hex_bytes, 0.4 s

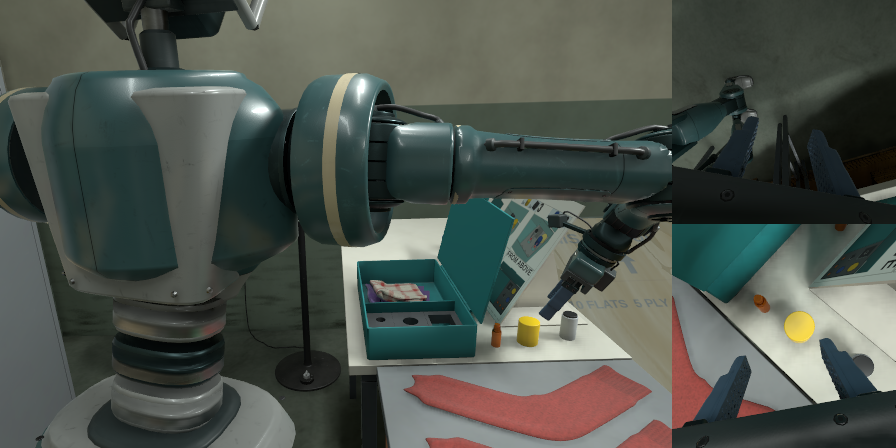R 392 383 743, -38 88 28, 57 -1 82, 70. L -359 289 884, 1 100 0, 55 0 84, 51. Base. Camera 1309, -1 28 96, 100 3 0

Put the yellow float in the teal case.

7D483C90663E915AF55DF8008008008008008008A6800800800
